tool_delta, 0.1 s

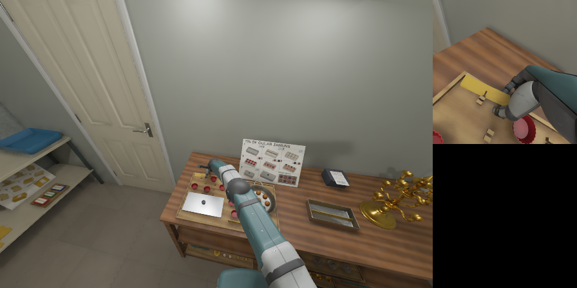R -73 868 704, -32 94 -13, 16 19 97, 16, tips 15 25 124, 16 68 125, 7 43 74. Base. Camera 890, 0 63 78, 100 0 0

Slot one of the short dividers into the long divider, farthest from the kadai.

R500499498500500500501t500500500i500500500m500500500 B500500500
